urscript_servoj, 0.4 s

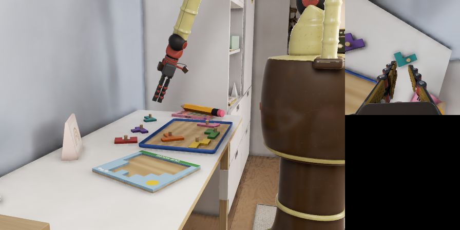R joints 12 45 17 93 -96 -3 48, 720 -126 127, 40 -3 -91, 54 -80 27, 30. Torso joints 248. Camera -53 1347 400, 42 -88 -22, -91 -42 -1
servoj([0.2026, 0.7878, 0.3034, 1.6247, -1.6689, -0.0521, 0.8425])
rq_move(198)
set_torso([0.248])

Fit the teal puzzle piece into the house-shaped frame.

servoj([0.2828, 1.0148, 0.1411, 1.4962, -1.8823, -0.2301, 1.3588])
set_torso([0.250])
